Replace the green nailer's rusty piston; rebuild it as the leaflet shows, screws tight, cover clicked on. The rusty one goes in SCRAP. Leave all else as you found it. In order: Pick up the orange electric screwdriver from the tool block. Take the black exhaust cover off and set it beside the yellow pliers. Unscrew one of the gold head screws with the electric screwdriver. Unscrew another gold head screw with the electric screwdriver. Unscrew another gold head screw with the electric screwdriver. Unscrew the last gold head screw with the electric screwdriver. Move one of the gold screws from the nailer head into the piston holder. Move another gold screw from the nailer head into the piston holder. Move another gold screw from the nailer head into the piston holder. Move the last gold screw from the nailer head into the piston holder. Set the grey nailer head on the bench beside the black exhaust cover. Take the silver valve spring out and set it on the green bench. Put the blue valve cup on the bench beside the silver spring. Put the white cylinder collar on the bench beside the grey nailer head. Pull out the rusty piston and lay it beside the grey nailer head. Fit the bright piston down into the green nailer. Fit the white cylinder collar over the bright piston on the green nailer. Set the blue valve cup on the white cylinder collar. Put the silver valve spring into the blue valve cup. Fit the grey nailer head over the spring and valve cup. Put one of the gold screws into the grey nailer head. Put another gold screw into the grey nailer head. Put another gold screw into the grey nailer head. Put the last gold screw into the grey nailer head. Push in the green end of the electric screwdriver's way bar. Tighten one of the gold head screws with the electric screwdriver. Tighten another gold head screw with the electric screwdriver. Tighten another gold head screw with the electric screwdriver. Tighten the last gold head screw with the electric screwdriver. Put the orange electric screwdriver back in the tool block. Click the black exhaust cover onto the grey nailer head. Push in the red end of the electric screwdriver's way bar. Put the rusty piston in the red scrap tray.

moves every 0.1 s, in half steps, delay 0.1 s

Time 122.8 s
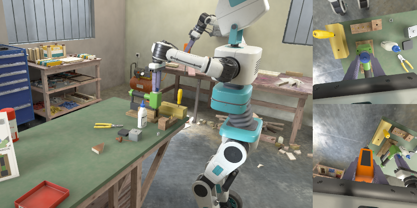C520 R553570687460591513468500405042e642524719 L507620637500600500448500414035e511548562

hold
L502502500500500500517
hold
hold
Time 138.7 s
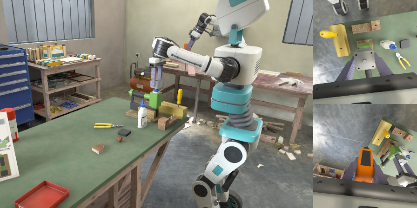C520 R553570687460591513468500405042e642524719 L507613637500600500448500415059e512544562

L500532500
L502524500
hold
L500502500
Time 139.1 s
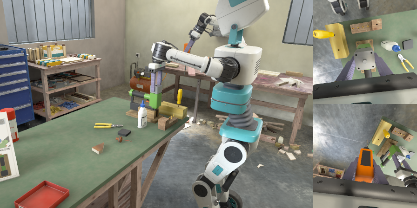C520 R553570687460591513468500405042e642524719 L507621637500600500448500415059e511548562

hold
hold
L500502500500500500521
hold
hold
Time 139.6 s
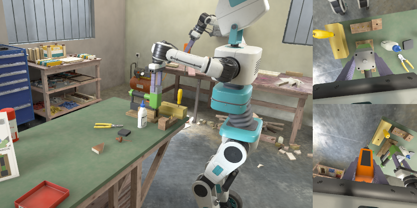C520 R553570687460591513468500405042e642524719 L507621637500600500448500415061e511548563

hold
L501498498
L501484498
L500468500
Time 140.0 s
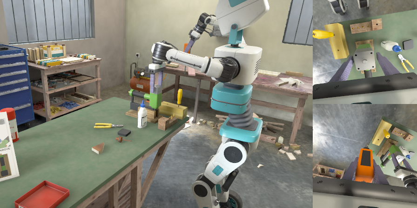C520 R553570687460591513468500405042e642524719 L507621637500600500448500415080e511548562

L500454500
L504444501500500500460
L528446497500500500460
L553458491500500500460
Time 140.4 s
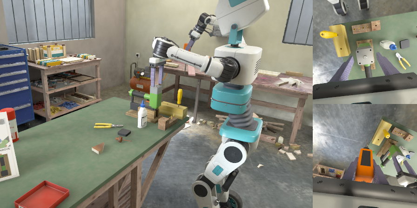C520 R553570687460591513468500405042e642524719 L508610637500600500448500415076e512544562

L571490488500500500460e504480491
L577526486498500500474e501494496
L562562490e497514503
L544584493500500498500
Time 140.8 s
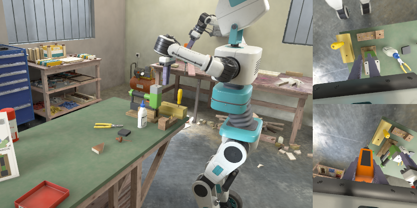C520 R553570687460591513468500405042e642524719 L523611635499600500448499415018e513540561

L533592494
L530592495
L532592496
L532592496
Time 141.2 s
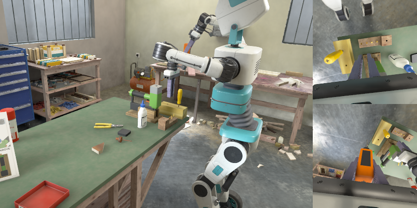C520 R553570687460591513468500405042e642524719 L531631634500600499448499415018e511548563

L530590495
L528584495e501538518
L520568497
L510548499
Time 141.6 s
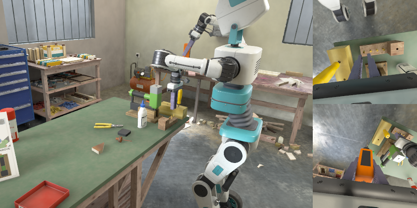C520 R553570687460591513468500405042e642523719 L537651633500600499448499415018e511558567

L504524499
L500506500
hold
hold
L500514500
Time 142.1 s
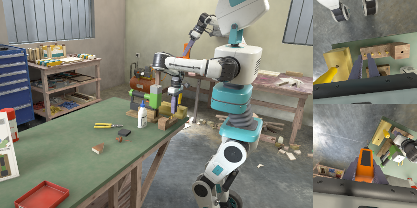C520 R553570687460591513468500405042e642523719 L538656633500600500448500415018e511561568

L500528498500500500497
L501522498
L502506500
hold
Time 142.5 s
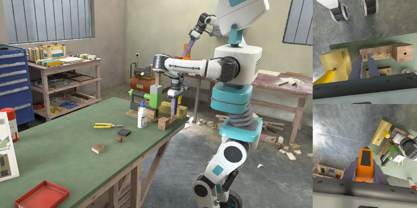C520 R553570687460591513468500405042e642523719 L538660633500600500448500415018e511564569

L500498500500500500497
hold
L500500500500500500497
hold
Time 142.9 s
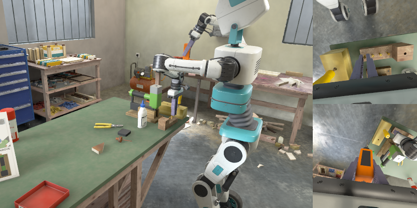C520 R553570687460591513468500405042e642523719 L538659633500600500448500415008e511564569

L500500500500500500497
hold
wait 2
L500486500
L500470500
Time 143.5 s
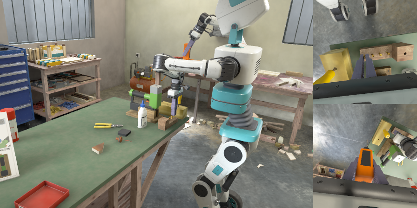C520 R553570687460591513468500405042e642523719 L538659633500600500448500415007e511564569

L500456500
L500444500
L492426502
L485412506
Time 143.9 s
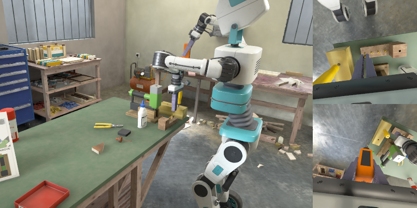C520 R553570687460591513468500405042e642523719 L538650633500600500448500415007e511559567

L476404510
L470404512e505452486
L468406512e508452490
L468404512e509458494
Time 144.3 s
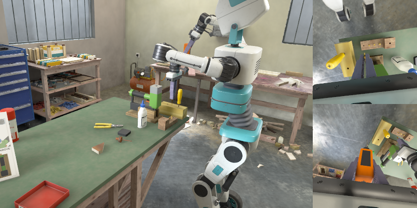C520 R553570687460591513468500405042e642524719 L533630635500600500448500415007e511548564

L466404513e510462498
L464406513e513460501
L457414517
L446424522
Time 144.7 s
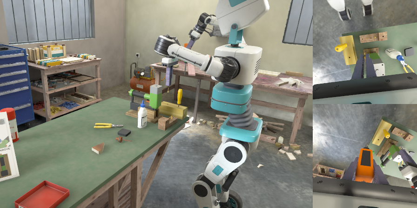C520 R553570687460591513468500405042e642523719 L525608637500600500448500415007e514539563

L428452527
L421482530
L436504525
L460514514
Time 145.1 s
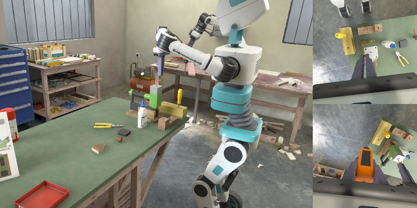C520 R553570687460591514468500405042e642524719 L511597643501600500448500415007e516537569

L481512505
hold
hold
hold
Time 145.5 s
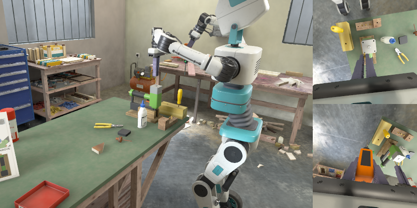C520 R553570687460591513468500405042e642524719 L505599645500600499448500415007e516539571

L500512500
L500524500
L500518500
hold
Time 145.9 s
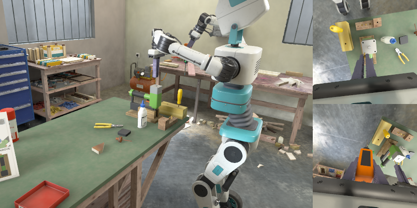C520 R553570687460591513468500405042e642524719 L505601645500600500448500415007e516540571

L500500500
hold
L500504500
L500518500
L500536500
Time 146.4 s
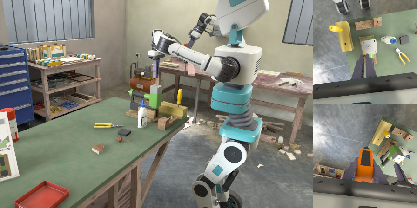C520 R553570687460591513468500405042e642524719 L505602645500600500448500415007e516541571

L500544500
L500542500500500500512
L500526500
hold
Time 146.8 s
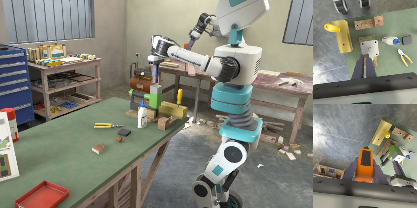C520 R553570687460591513468500405042e642524719 L505611645500600499448500415007e514545571

hold
hold
hold
L502496500
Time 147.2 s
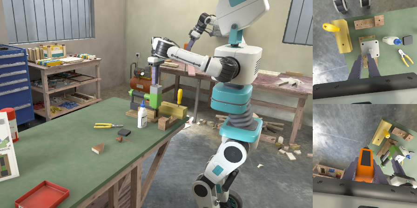C520 R553570687460591513468500405042e642524719 L505612645500600500448500415019e514545571

L500486500
L503474497
L525464485e503470481
L546464470e499468465
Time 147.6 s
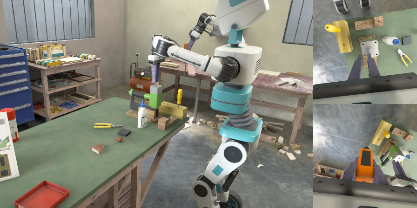C520 R553570687460591513468500405042e642524719 L507607644500600500448500415019e515542569

L563488457
L571522453
L560558462
L543584473
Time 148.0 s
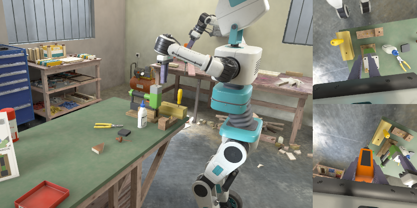C520 R553570687460591513468500405042e642524719 L520609636499600500448500415019e513540562

L534596479
L530598480e490536494
L530596482
L529596482
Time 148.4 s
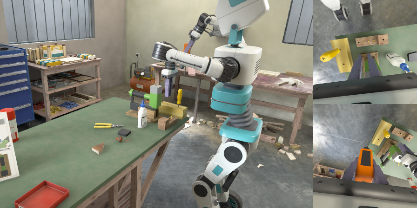C520 R553570687460591513468500405042e642524719 L527630631500600500448499414019e511548559

L529596482502500500500
L527590483
L519572487
L511550493
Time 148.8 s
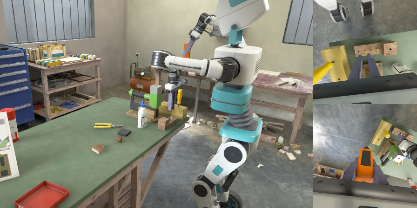C520 R553570687460591513468500405042e642524719 L533650627500600500448500414019e509558560

L505526497
hold
L500500500
hold
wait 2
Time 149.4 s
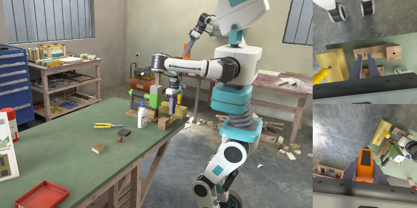C520 R553570687460591513468500405042e642524719 L534656627500600500448500414019e509562561

L500514500
L501528498500500500497
L501522498
hold
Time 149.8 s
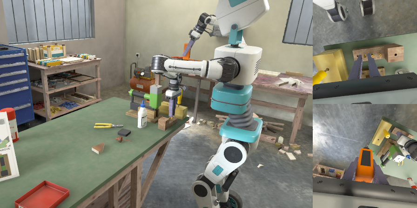C520 R553570687460591513468500405042e642524719 L534659626500600500448500414017e509564561

L500498500500500500497
hold
L500500500500500500497
L500500500
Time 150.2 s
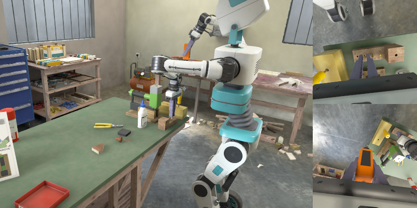C520 R553570687460591513468500405042e642524719 L534659626500600500448500414010e509564561

L500500500500500500497
hold
hold
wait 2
L500486500
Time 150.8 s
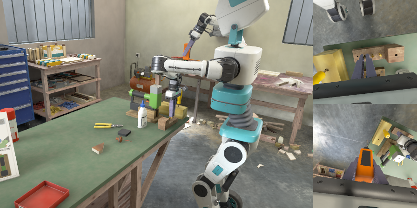C520 R553570687460591513468500405042e642524719 L534659627500600500448500414008e509564561

L500470500
L500456500
L498444500e500462492
L492426502
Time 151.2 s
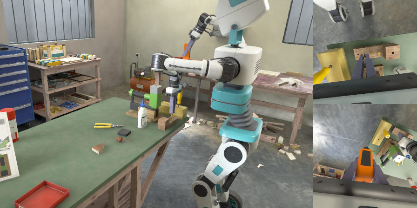C520 R553570687460591513468500405042e642524719 L534652627500600500448500414008e509561560

L484412504
L475404506
L467402508
L465404509
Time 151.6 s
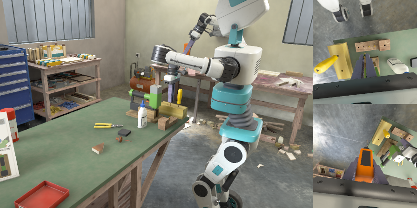C520 R553570687460591513468500405042e642524719 L530632628500600501448500415008e510551557

L465404509
L465404509e512456497
L461406510e513458501
L453414512e512466507
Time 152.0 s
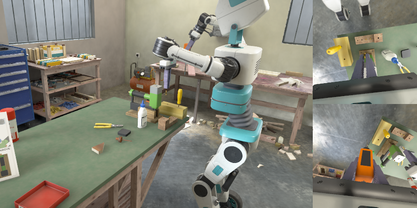C520 R553570687460591513468500405042e642524719 L522611630500600500448501414008e511542555

L442426515
L424454519
L415482522
L432504517
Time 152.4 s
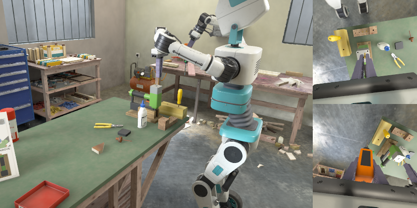C520 R553570687460591514468500405042e642524719 L507597633501600500448501414008e514537558

L457514511
L481512505
hold
hold
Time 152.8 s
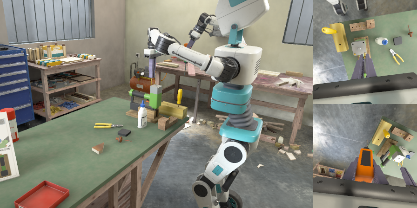C520 R553570687460591513468500405042e642524719 L499599635500600500448500415008e514539562

hold
L500512500
L500522500
L500518500
